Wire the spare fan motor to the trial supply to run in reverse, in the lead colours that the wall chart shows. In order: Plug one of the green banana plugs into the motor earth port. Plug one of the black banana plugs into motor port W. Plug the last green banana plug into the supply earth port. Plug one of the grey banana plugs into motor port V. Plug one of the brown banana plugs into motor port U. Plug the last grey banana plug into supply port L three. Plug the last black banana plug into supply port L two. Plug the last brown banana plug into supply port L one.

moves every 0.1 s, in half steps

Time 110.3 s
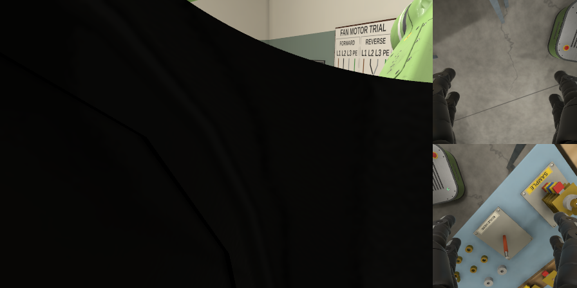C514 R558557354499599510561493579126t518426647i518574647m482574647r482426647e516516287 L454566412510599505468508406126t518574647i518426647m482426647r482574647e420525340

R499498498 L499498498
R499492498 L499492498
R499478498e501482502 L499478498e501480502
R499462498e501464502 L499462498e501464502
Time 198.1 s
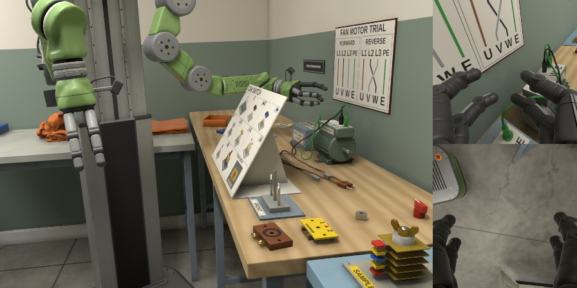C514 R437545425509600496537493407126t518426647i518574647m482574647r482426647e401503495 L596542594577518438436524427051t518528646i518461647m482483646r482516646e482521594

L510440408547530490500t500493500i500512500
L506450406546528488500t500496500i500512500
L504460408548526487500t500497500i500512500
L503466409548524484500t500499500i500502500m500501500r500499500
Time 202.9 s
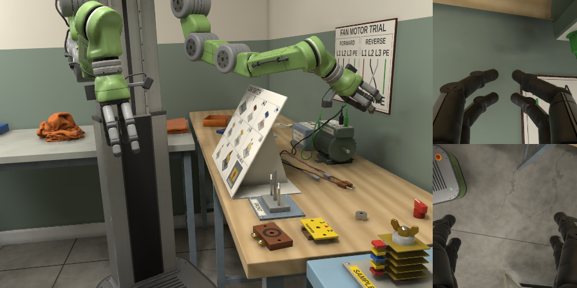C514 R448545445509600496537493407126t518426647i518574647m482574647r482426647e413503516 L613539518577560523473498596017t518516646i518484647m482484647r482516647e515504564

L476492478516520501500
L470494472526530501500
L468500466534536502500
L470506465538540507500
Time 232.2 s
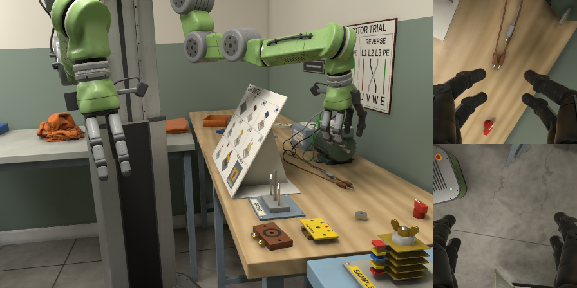C514 R452545411509600496536493407126t518426647i518574647m482574647r482426647e417503482 L586556488520596521578471556050t518533646i518467647m482467647r482533646e521494532

hold
hold
hold
hold
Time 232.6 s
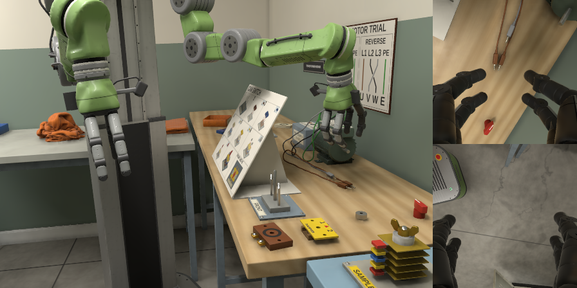C514 R452545411509599496536493407126t518426647i518574647m482574647r482426647e416503482 L585555488521596521578471556050t518533646i518467647m482467647r482533646e520494532

L509508498510506500500
Re502498496 L518520494521512502500e526494458
L524530495535518504500
L526540505544520505500
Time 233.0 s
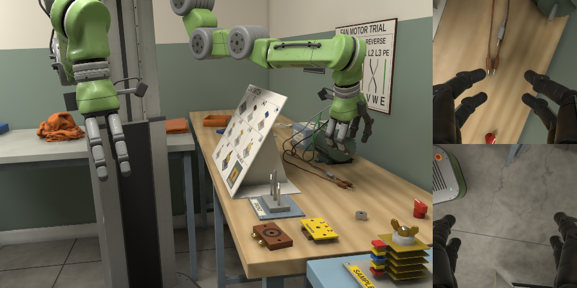C514 R452545411509599496536493407126t518426647i518574647m482574647r482426647e416503482 L590561488521591537583464542050t518533646i518467647m482467647r482533646e525492525

L523546525540520510500
L514554549530516518500
L506556570508506524500
L501556579481494529500
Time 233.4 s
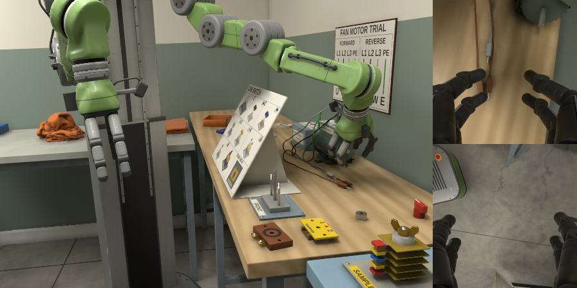C514 R452545410509599496536493407126t518426647i518574647m482574647r482426647e416503482 L593571496514585550590468529050t518533646i518467647m482467647r482533646e534490519

L496552575463488527500
L496542562455484523500
L496532545461486518500
L499522528469490512500
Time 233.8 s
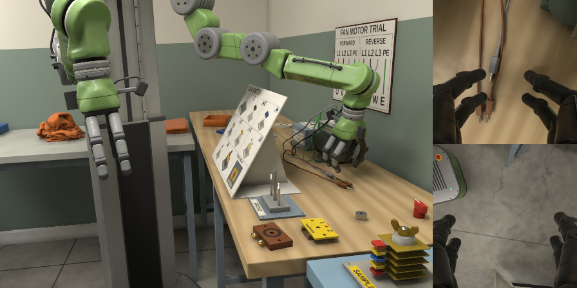C514 R452545411509599496536493407126t518426647i518574647m482574647r482426647e416503482 L592581509493597522590496544050t518533646i518467647m482467647r482533646e535497536

L499512513483494507500
hold
hold
hold
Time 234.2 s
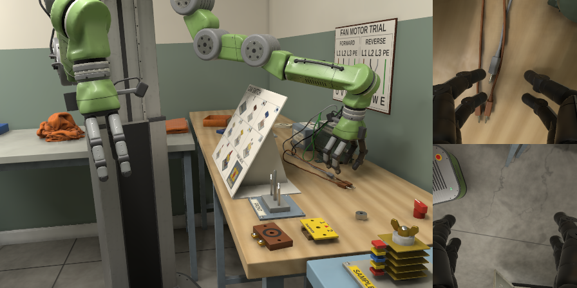C514 R452545411509600496536493407126t518426647i518574647m482574647r482426647e416503482 L592583510491598517589501546050t518533646i518467647m482467647r482533646e535498539

L495508504502498499500
L492520503500496497500e500514497
L494524502500496497500
L496522501500496500500
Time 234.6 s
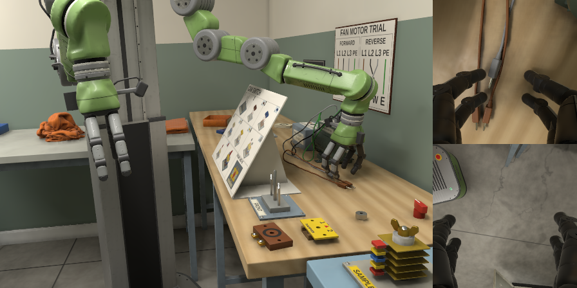C514 R452545411509599496536493407126t518426647i518574647m482574647r482426647e416503482 L591587510491598518588499548050t518533646i518467647m482467647r482533646e535500539

L499514498
L499512498500500500500
L500504490499506498500
L499500481500512500500
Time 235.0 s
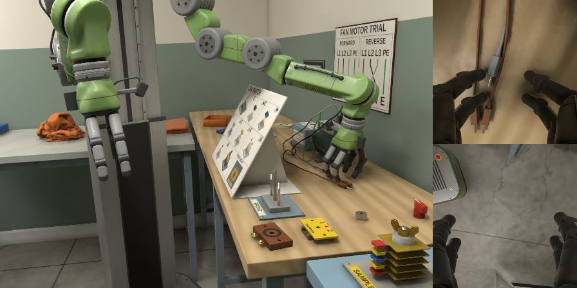C514 R452545411509600496536493407126t518426647i518574647m482574647r482426647e416503482 L592589508491598518589500546050t518533646i518467647m482467646r482533646e536500538

L498498474500518500500
L495498474499522498500
L491500477499524498500
L486500481499522498500
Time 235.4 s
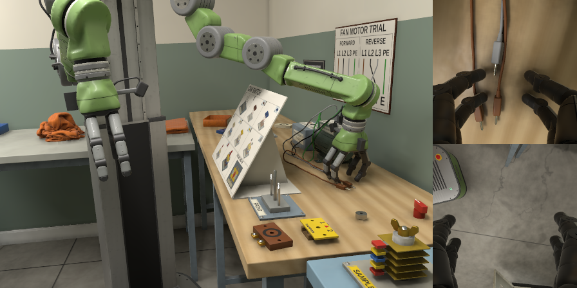C514 R452545411509600496536493407126t518426647i518574647m482574647r482426647e416503482 L591589503494598519595500531050t518533646i518467647m482468646r482533646e536500534

L485502489
L489504495500504500500
Lm500497501
Lm500496501e494524505
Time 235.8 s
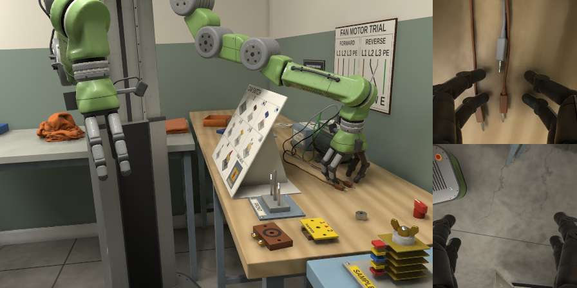C514 R452545411509599496536493407126t518426647i518574647m482574647r482426647e416503482 L590589502495598519596499528050t518533646i518467647m482470646r482533646e535501534

hold
Lm500495501
L496502501500500500500r500500501
Lm500494502
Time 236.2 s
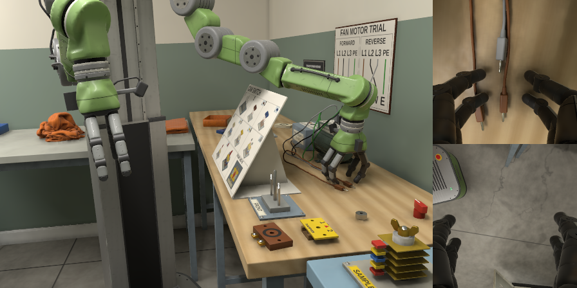C514 R452545411509600496536493407126t518426647i518574647m482574647r482426647e416503482 L590589501495598518596499527050t518533646i518467647m482469646r482533646e534502534

hold
Lm500494501
L495504504t500498501i500503500m500500501r500497500
Lt500496500i500505500m500505500r500494500
Lt500495500i500505500
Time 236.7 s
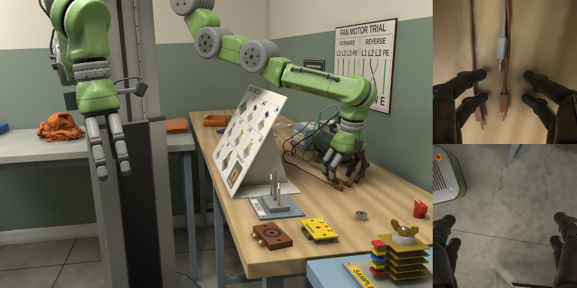C514 R452545411509599496536493407126t518426647i518574647m482574647r482426647e416503482 L590589501495598518596499527046t518531647i518469647m482468647r482532647e534503534

Lt500495500i500505500m500505500r500494500
Lt500495500i500505500m500505500r500494500
Lt500495500i500506500m500505500r500494500
Lt500495500i500505500m500505500r500494500
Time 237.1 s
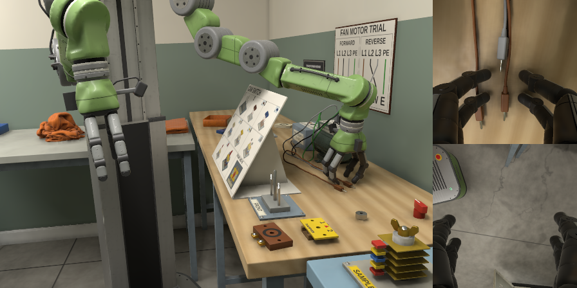C514 R452545411509599496536493407126t518426647i518574647m482574647r482426647e416503482 L589589501495598518596499527035t518525647i518474647m482471647r482527647e534503534

Lt500495500i500505500m500505500r500494500
Lt500495500i500505500m500505500r500494500
Lt500495500i500505500m500505500r500494500
Lt500495500i500505500m500505500r500494500
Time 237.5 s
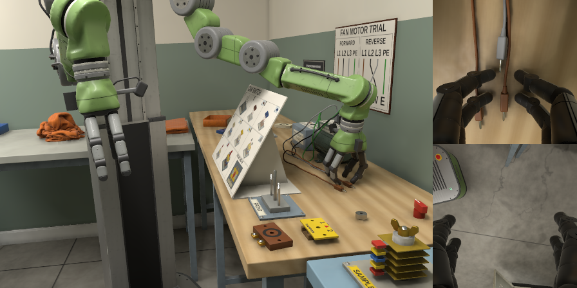C514 R452545411509599496536493407126t518426647i518574647m482574647r482426647e416503482 L590589501496598518596499527022t518518647i518481647m482476647r482522647e534503534

Lt500495500i500506500m500505500r500494500
Lt500495500i500506500m500505500r500494500
Lt500495500i500506500m500505500r500494500
Lt500495500i500506500m500505500r500494500
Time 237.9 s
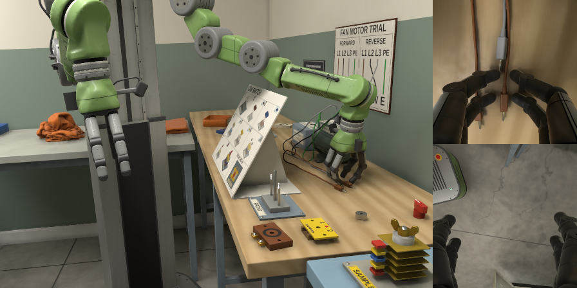C514 R452545411509599496536493407126t518426647i518574647m482574647r482426647e416503482 L590589501496598518596499527009t518512647i518487647m482481647r482517647e534503534

Lt500495500i500506500m500505500r500494500
Lt500495500i500506500m500505500r500494500
Lt500495500i500506500m500505500r500494500
Lm500505500r500494500
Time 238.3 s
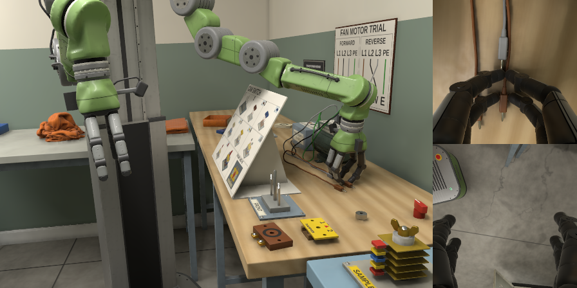C514 R452545411509599496536493407126t518426647i518574647m482574647r482426647e416503482 L590589501496598518596499527000t518507647i518493647m482486647r482513647e534503534

Li500503499m500501500r500496499
Lt500496498i500507497m500505498r500493497
hold
Li500507497m500505498
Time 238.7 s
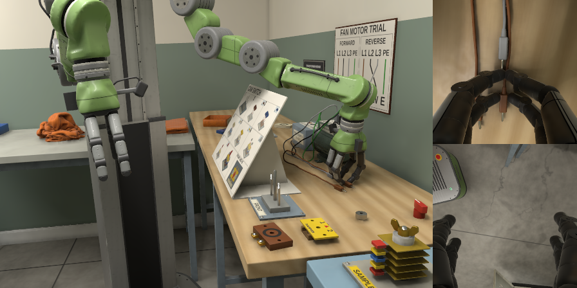C514 R452545411509599496536493407126t518426647i518574647m482574647r482426647e416503482 L590589501496598518596499527000t518506647i518494647m482487647r482511647e534503534

hold
hold
L498498504
L498492504
L501482504
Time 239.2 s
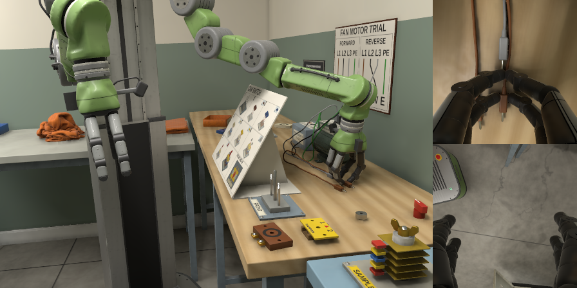C514 R452545411509600496536493407126t518426647i518574647m482574647r482426647e416503482 L590589501495598518596499527000t518506647i518494647m482487647r482511647e534503534

Re500498497 L504472505t500497498i500506497e500502503
L505466504e501498502
L507466502i500505497e504490499
L504476502e506488498
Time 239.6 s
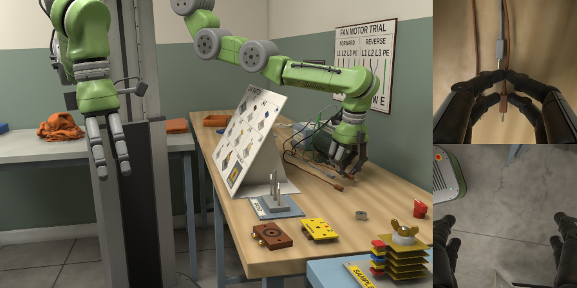C514 R452545411509599496536493407126t518426647i518574647m482574647r482426647e416502482 L591583502495598518596499527000t518507646i518494647m482487647r482511647e534502535

Le503496498
Lt500497499
Lt500498499
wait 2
L496498501
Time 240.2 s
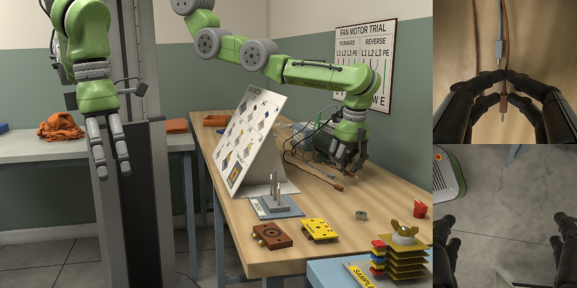C514 R452545411509600496536493407126t518426647i518574647m482574647r482426647e416503482 L592582502495598518596499528000t518507646i518494646m482487647r482511647e534502535

hold
Li500504498
hold
hold
L500514503
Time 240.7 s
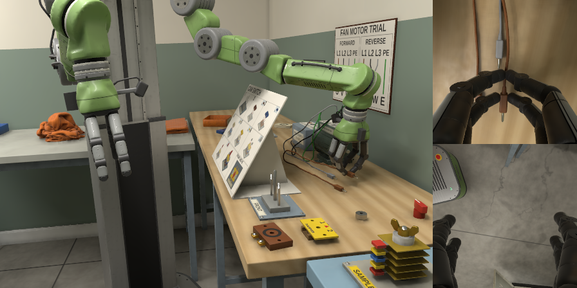C514 R452545411509600496536493407126t518426647i518574647m482574647r482426647e416503482 L591582502495598518596499528000t518507646i518494646m482487647r482511647e534502535

L501528502
L501530502
L501524502
L500518503
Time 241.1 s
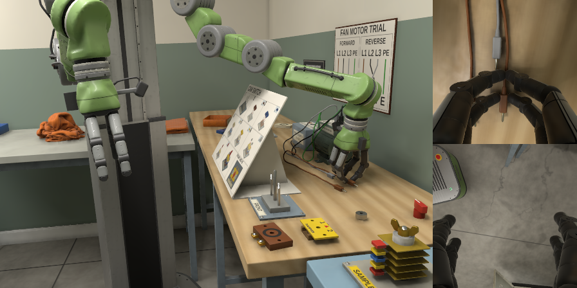C514 R452545411509600496536493407126t518426647i518574647m482574647r482426647e416503482 L592588502495598519596500528000t518507646i518494646m482487647r482511647e536502534

L500510503
L500504503
hold
hold
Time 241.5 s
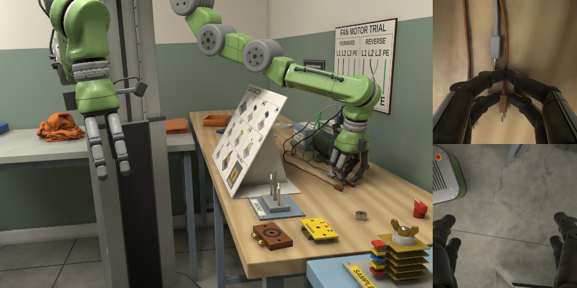C514 R452545411509599496536493407126t518426647i518574647m482574647r482426647e416503482 L592589502495598518596499527000t518507646i518494646m482486646r482511647e536502534

hold
L498500501
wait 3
Li500504498
Lt500501499i500501499m500504499r500497499
Lt500507500i500494500m500500499r500502500
Lt500511500i500488500m500497500r500505500
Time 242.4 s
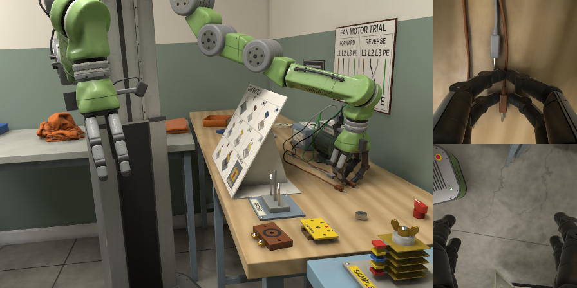C514 R452545411509599496536493407126t518426647i518574647m482574647r482426647e416503482 L593589502495598518596499527000t518509646i518493646m482486646r482511647e536502534

Lt500510501i500488501r500506500
Lm500497500r500506500
L497498502t500502500i500497501m500497501r500506501
Li500499500m500496501
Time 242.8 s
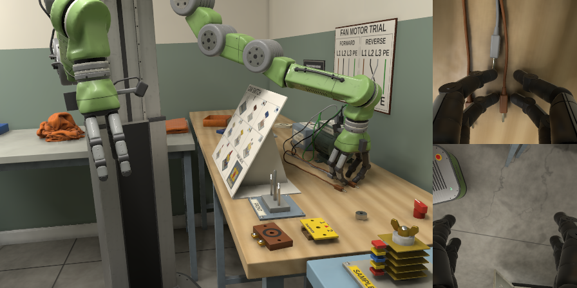C514 R452545411509600496536493407126t518426647i518574647m482574647r482426647e416503482 L593589502495598518596499527020t518518647i518482647m482484646r482516646e536502534

Lr500504501
Lt500499500
Li500501500
Li500502500m500500501r500501500
Lt500495500i500505500m500504500r500496500
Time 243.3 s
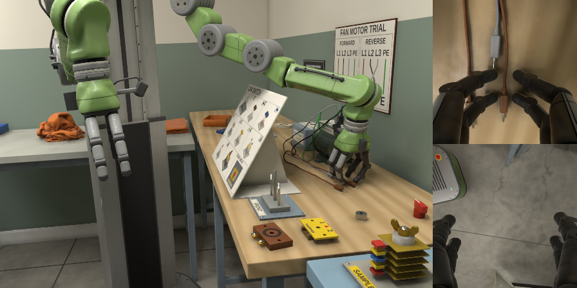C514 R452545411509600496536493407126t518426647i518574647m482574647r482426647e416503482 L593589502495598518596499528018t518517646i518483647m482483647r482519647e536502534

Li500505500r500495500
Lt500495500i500505500m500505500
Lt500495500i500505500m500505500r500495500
Lt500495500i500505500m500505500r500495500
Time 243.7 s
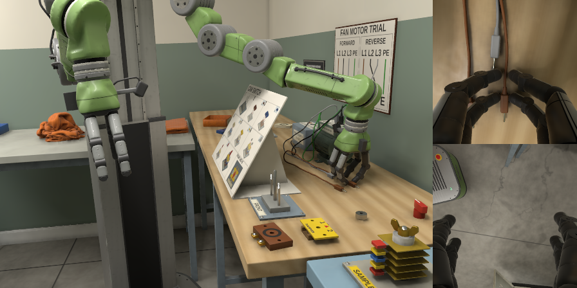C514 R452545411509600496536493407126t518426647i518574647m482574647r482426647e416503482 L592589501495598518596500527006t518511646i518489647m482487647r482513647e536502534

Lt500495500i500505500m500505500r500495500
Lt500495500i500506500m500500499r500500499
Lt500498500i500503499m500504499r500496499
Lt500489494i500518490m500521490r500479490
Lt500476484i500535474m500538476r500461476
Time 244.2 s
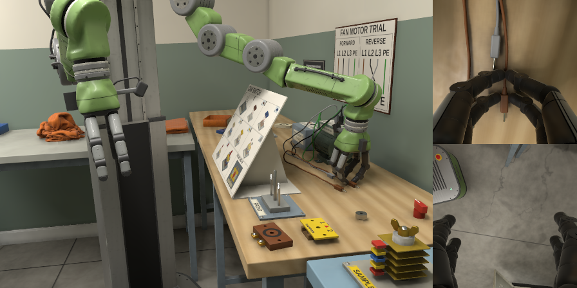C514 R452545411509600496536493407126t518426647i518574647m482574647r482426647e416503482 L593589502495598518596500528000t518505646i518494646m482489646r482511646e536502534

Li500534476r500463476
Lt500485490i500524485m500528484r500472484
L497492502t500492495i500514492m500519491r500481491
L497484502t500500499i500504498m500510497r500491497
L497470502t500502500i500499500m500505498r500495498
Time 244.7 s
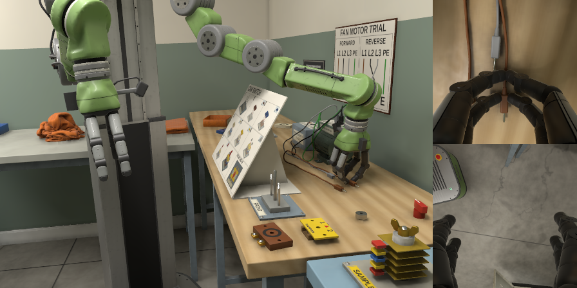C514 R452545411509600496536493407126t518426647i518574647m482574647r482426647e416503482 L592588502495598518596500528000t518506645i518495645m482489646r482511647e536502534

L497458502t500502500i500499500
L497466502
L497484502t500497499i500505498m500511496r500489496
Lt500481489i500526483m500532482r500468482
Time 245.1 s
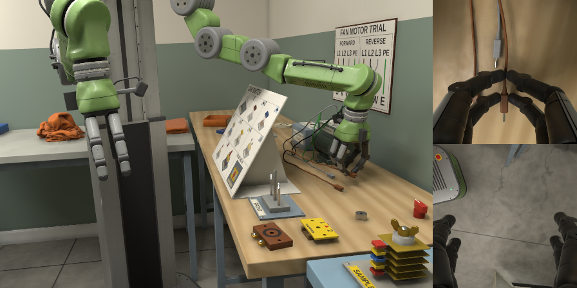C514 R452545411509600496536493407126t518426647i518574647m482574647r482426647e416503482 L592582502495598518596499528000t518508645i518494645m482488647r482512647e535501535

Lt500469478i500540465m500547463r500453463
L498496501t500472479i500538467m500546464r500454464
L497480500496492501500t500478485i500530477m500539473r500461473
L494458499494484502500t500485490i500522485m500532481r500468481
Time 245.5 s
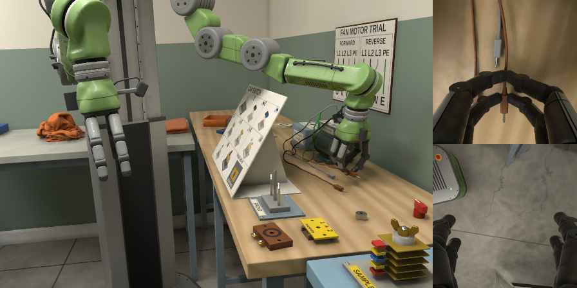C514 R452545411509600496536493407126t518426647i518574647m482574647r482426647e416503482 L592582502495598518596500528000t518505643i518496643m482490646r482510646e535501535

L488436504492472503500t500492495i500514492m500524488r500477488
L482424509491460504500t500499499i500504498m500514494r500486494
L478422514494452505500t500505501i500494502m500505498r500495498e491480522
L477426517496452505500m500505498
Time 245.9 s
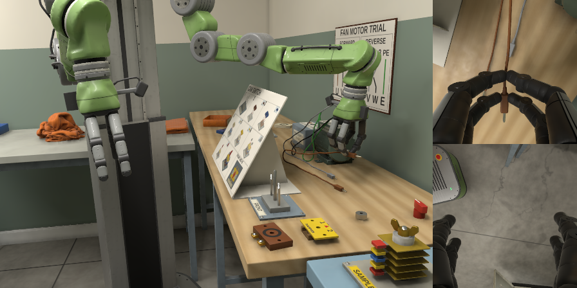C514 R452545411509600496536493407126t518426647i518574647m482574647r482426647e416502482 L589566502489599509584504553000t518508644i518495643m482489647r482512647e532497540

L482438513499458506500
L486452508501468504500t500490495i500514492m500522489r500478489e499480506
L491472504502480503500t500475485i500534476m500540473r500460473
L494490502501492502500t500466476i500544460m500551456r500450456
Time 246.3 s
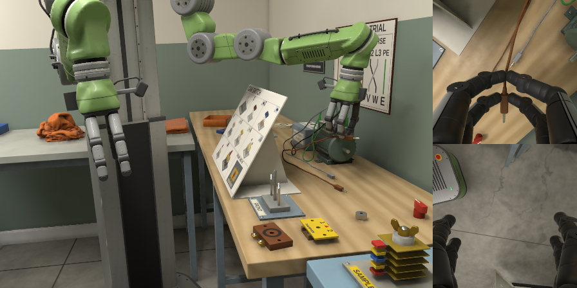C514 R452545411509600496536493407126t518426647i518574647m482574647r482426647e416502482 L586556504485599506569506572000t518506642i518496642m482489646r482511646e530493542

Lt500473481i500536470m500546463r500454463
Lt500479486i500530478m500540472r500460472
Lt500486491i500522486m500533480r500467480
Lt500492495i500514492m500525487r500475487
Lt500499499i500505498m500516493r500484493 B499500500
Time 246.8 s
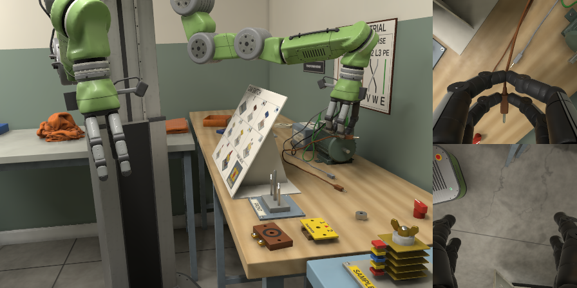C514 R452545411509600496536493407126t518426647i518574647m482574647r482426647e416502482 L586556504485599506569506572000t518507642i518496642m482489646r482511646e530493542

Lt500505502i500495503m500506498r500494498 B491502500
Lt500506502i500493503m500505498r500495498 B477506500
Li500494503 B462510501
Lt500487493i500517490m500526486r500474486 B451513501
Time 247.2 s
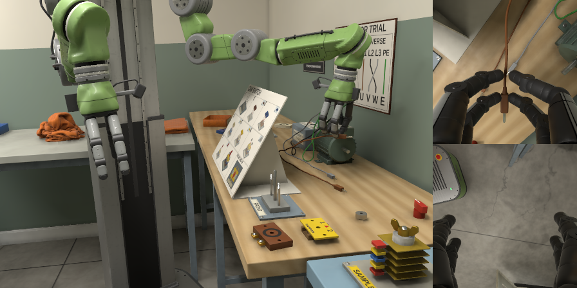C514 R449546420509600497537494407126t518426647i518574647m482574647r482426647e413502491 L583557513485599507569506572006t518512644i518490645m482488647r482512647e527493551

Lt500472482i500537472m500543469r500457469 B447513501
Lt500466476i500543460m500550456r500449456 B450513501
Lt500475483i500534472m500545465r500455465 B460510501
Lt500481489i500527481m500539474r500461474 B475507501
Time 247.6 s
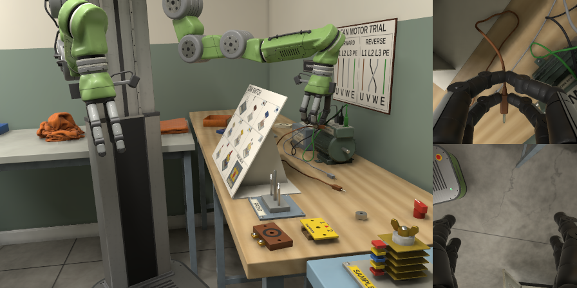C514 R442544444510599495537492407126t518426647i518574647m482574647r482426647e407502511 L576555537485599505569507572000t518505641i518496641m482490646r482510646e521493571

Lt500488493i500520488m500532482r500469482
Lt500494496i500511494m500523488r500477488
Lt500501500i500502499m500514494r500486494
Lt500507503i500493504m500505499r500495499
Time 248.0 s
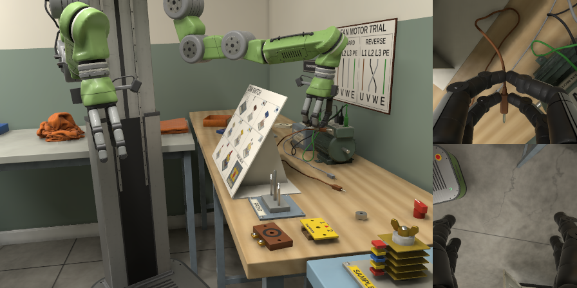C514 R443546440509600497537494407126t518426647i518574647m482574647r482426647e407502512 L577557534485599507569506573000t518508642i518495642m482489646r482511646e521493573

L494492512m500505498
Lt500503501i500496502m500508497r500492497
Lt500484491i500522486m500530483r500470483
Lt500469480i500540467m500546465r500454465
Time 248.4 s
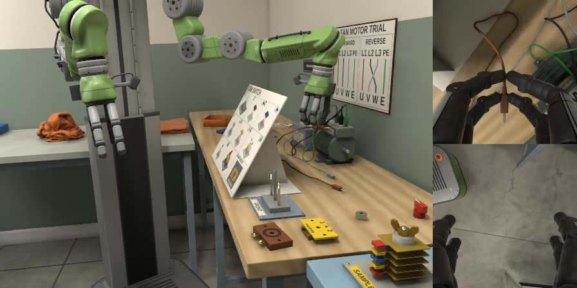C514 R442544443509599496537493407126t518426647i518574647m482574647r482426647e406502513 L576556537485599506569506573000t518507642i518496642m482489646r482511646e520493574

Lt500468477i500541462m500550456r500450456
Lt500474482i500535471m500547462r500453462
Lt500481487i500528479m500541471r500459471
Lt500487491i500521486m500534479r500466479
